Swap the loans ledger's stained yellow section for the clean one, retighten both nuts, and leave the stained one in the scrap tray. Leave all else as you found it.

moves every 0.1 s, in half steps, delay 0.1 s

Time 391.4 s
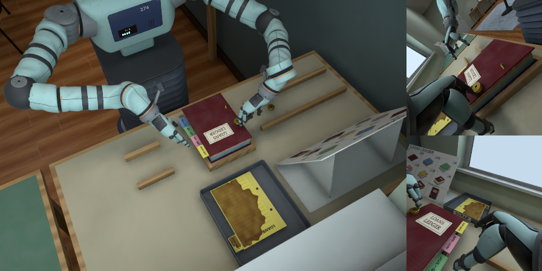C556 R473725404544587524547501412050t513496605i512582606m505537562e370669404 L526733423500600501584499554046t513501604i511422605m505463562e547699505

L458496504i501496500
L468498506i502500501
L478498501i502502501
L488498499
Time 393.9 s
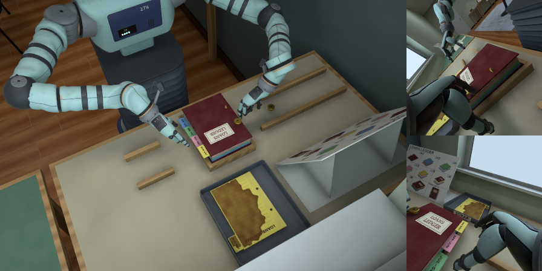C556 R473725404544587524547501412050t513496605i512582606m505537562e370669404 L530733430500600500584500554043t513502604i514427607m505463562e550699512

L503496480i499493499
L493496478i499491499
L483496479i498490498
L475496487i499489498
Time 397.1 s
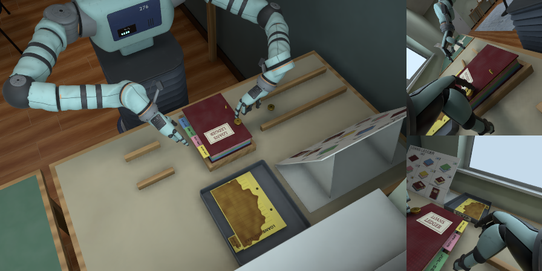C556 R472725404544587524547500412050t513496605i512582606m505537562e370670404 L529733431499600500584501554048t513501604i520417605m505463562e550699512

L509498474i494507501
L501498472i489506500
R502500496 L492500468i485505500
L482500467i483502499
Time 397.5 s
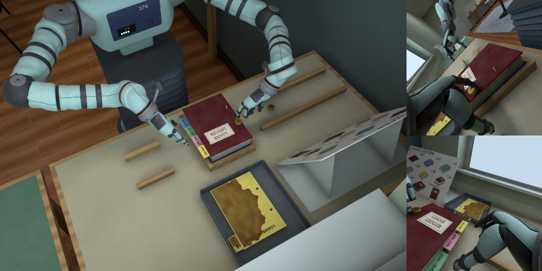C556 R472725405544587523547500412050t513496605i512582606m505537562e370670404 L529732428499600500586500551045t513502604i528425606m505463562e548699507

L474502467i480498499
L467504472i478493498
L461504478i477485497
L463504478i476477496
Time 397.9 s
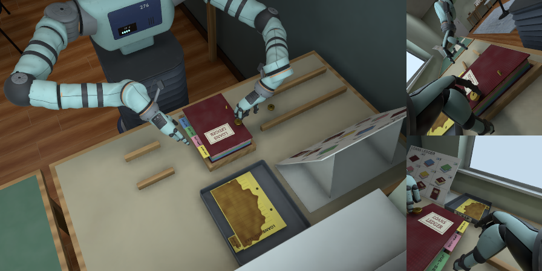C556 R473725405544587523547500412050t513496605i512582606m505537562e370670404 L524732426499600500586500551035t513501604i523444605m505463562e547700505

L473502477i476471495
L483500489i492489497
Li501500500
Li503505502
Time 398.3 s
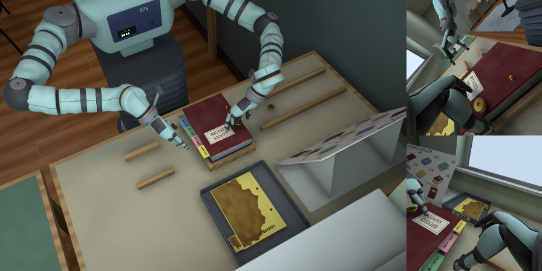C556 R472726402544586524547501412050t513496605i512582606m505537562e370670404 L518734421500600501584500554049t513501604i509415603m505463562e547700504

Li504504501
Li503502501
hold
hold
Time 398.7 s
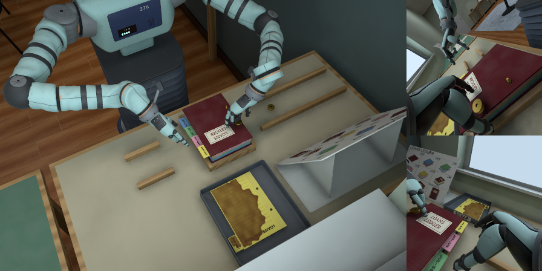C556 R472725404544587523547500412050t513496605i512582606m505537562e370669404 L519733423500600500584500554047t513502604i513420605m505463562e547700504

L498498498
hold
hold
hold
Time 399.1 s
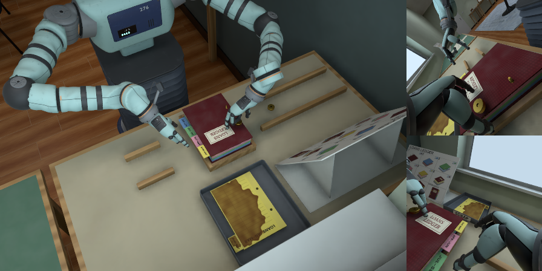C556 R472725404544587524547500412050t513496605i512582606m505537562e370669404 L518733422500600500584500554047t513502604i513420605m505463562e546700504

L502498502500480500500t500498500i500502500
L504498502500460500500t500494500i500506500
L504498504500454500500
L502498504500458500500t500494500i500506500
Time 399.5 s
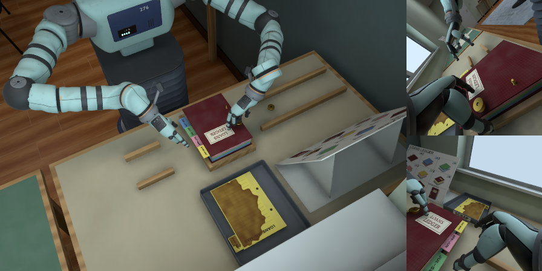C556 R472725404544587524547500412050t513496605i512582606m505537562e370669404 L519733422500600500572500570042t513498604i513424605m505463562e548700508

L500496502498474500500t500495500i500506500
Lt500495500i500506500
Lt500496500i500505500
Lt500496500i500505500
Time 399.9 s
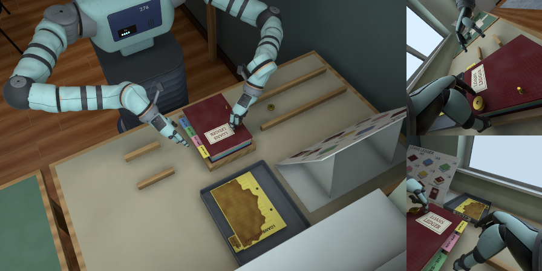C556 R472725404544587524547500412050t513496605i512582606m505537562e370669404 L520733422500600500559500580032t513492604i513431605m505463562e549700510

Lt500496500i500505500
Lt500495500i500505500
Li500505500
Lt500496500i500505500
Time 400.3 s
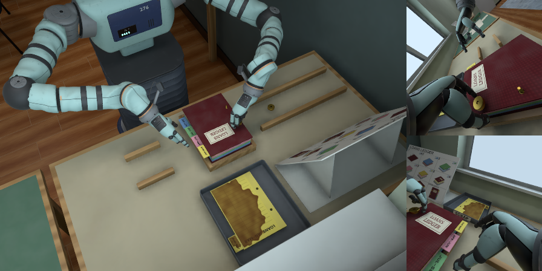C556 R472725404544587524547500412050t513496605i512582606m505537562e370669404 L520733422500600500560500580024t513487604i513437605m505463562e549700510

Lt500496500i500505500
Lt500496500i500504500
Lt500496500i500505500
Lt500496500i500499500
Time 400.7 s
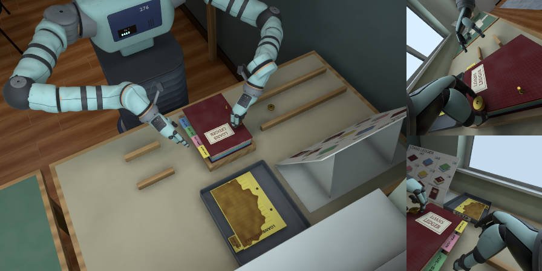C556 R472725404544587524547500412050t513496605i512582606m505537562e370669404 L520733422500600500560500580018t513483604i513442605m505463562e549700510

Lt500496500i500499500
L500498502t500496500
Lt500496500
Lt500496500
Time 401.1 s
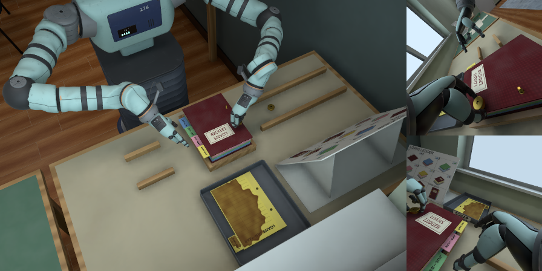C556 R472725404544587524547500412050t513496605i512582606m505537562e370669404 L520734422500600500560500580013t513478604i513441605m505463562e549700510

Lt500496500
Lt500496499i501506499
Lt501484495i502518495m500500498
Lt502473488i504528488m500500497
Lt503470486i505531486
L498496502500504500500t503469486i505531486m500500497
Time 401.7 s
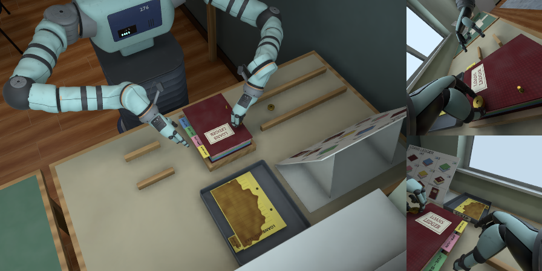C556 R473725404544587524547500412050t513496605i512582606m505537562e370669404 L520734422500600500560500580008t512474604i514444605m505463560e549700510

L496496502500522500500
L496496502500542500500t505471486m500500497
L496496502500550500500
L496496504500552500500
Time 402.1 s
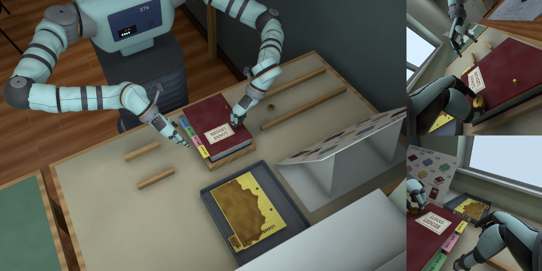C556 R473725404544587524547500412050t513496605i512582606m505537562e370669404 L520734422500600500578501562008t514474604i512444605m506463557e547700506

L496496504500552500500m500500498
L496496504500548498500
L496496504500530498500
Lt501472487i506531485m500499498
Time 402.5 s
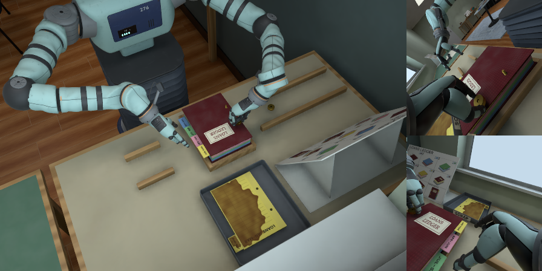C556 R472725404544587524547500412050t513496605i512582606m505537562e370669404 L520734422500600499594501534007t516474604i512443605m506463555e545699500

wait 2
L498496504500500500500
hold
Lt499472487
hold
Lt499482493i504520493
Lt500497499i501504499
L498496504t500501500i500499500
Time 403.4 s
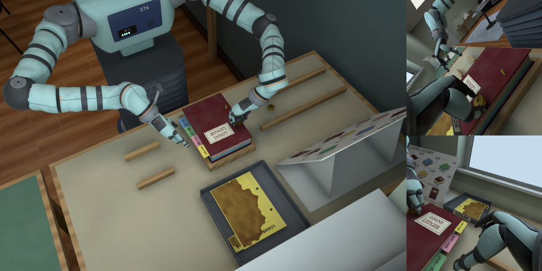C556 R472725404544587524547500412050t513496605i512582606m505537562e370669404 L520734422499600499594501534009t515474604i513443605m506462553e545699500

Lt500501500i499499500
Lt500501500i500499500
Lt500502500i500498500
Lt499510500i500493500m500501503
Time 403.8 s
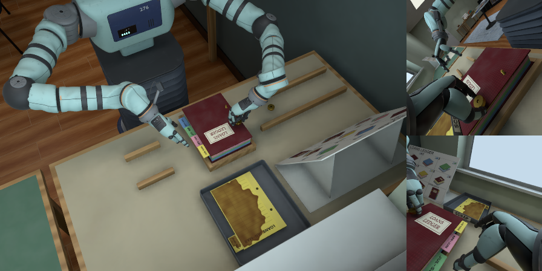C556 R472725404544587524547500412050t513496605i512582606m505537562e370669404 L520734422500600499594501534013t516477604i512440605m506462553e545699499

Lt498514500i501487499m500500505
Li501491500m500500505
Li500497500m500500505
Lt499502500m500501504
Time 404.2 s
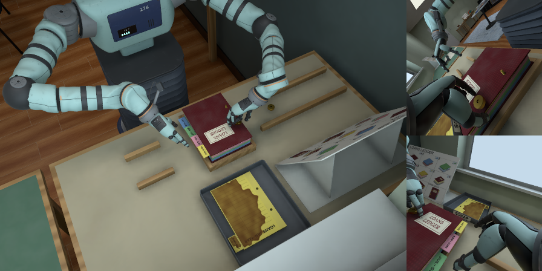C556 R472725404544587524547500412050t513496605i512582606m505537562e370669404 L520734422500600499594501534031t514489604i513429605m506463559e545699499

Li500502500m500501503
Lm500500502
hold
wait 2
L498496502500488500500
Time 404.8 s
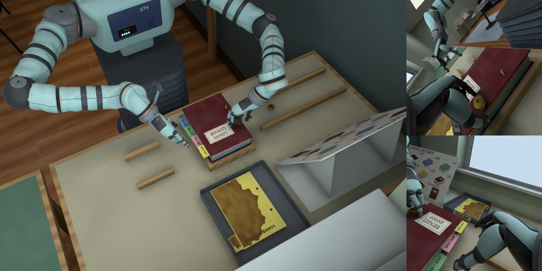C556 R472725404544587524547500412050t513496605i512582606m505537562e370669404 L520734422500600499594501534030t513490604i513431605m506463562e545699499

L496496504502460500500
L496496506502434500500
L496494506500426500500
L496494506500438500500
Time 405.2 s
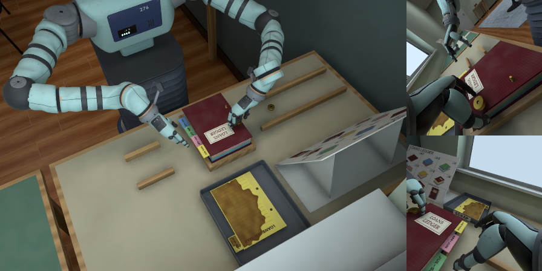C556 R472725404544587524547500412050t513496605i512582606m505537562e370669404 L519733423500600501571499570030t513490604i513431605m506463562e549699508

L496496504500466500500
hold
hold
hold
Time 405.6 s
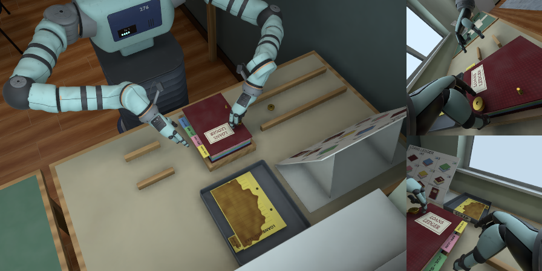C556 R472725404544587524547500412050t513496605i512582606m505537562e370670404 L519733423500600501560499580030t513490604i513431605m506463562e550699510

hold
hold
L498494504
hold
L500496504
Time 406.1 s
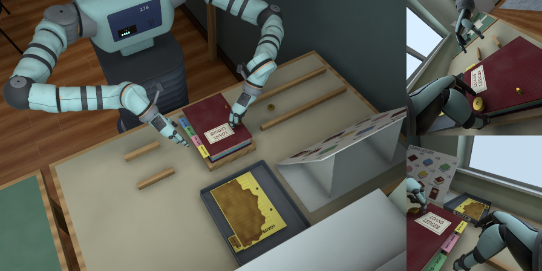C556 R472725404544587524547500412050t513496605i512582606m505537562e370669404 L519733423500600501560499580030t513490604i513431605m506463562e550699511

hold
hold
Lt499499500
L498500498t499495500i500505500
L498502496498498500500
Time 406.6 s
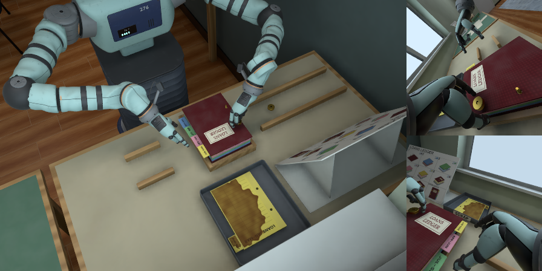C556 R472725404544587524547500412050t513496605i512582606m505537562e370669404 L519733423500600501560499580028t513489604i513432605m506463562e550699511

Lt500495500i500505500
Lt500496500i500505500
L498498502t500496500i500505500
Li500505500
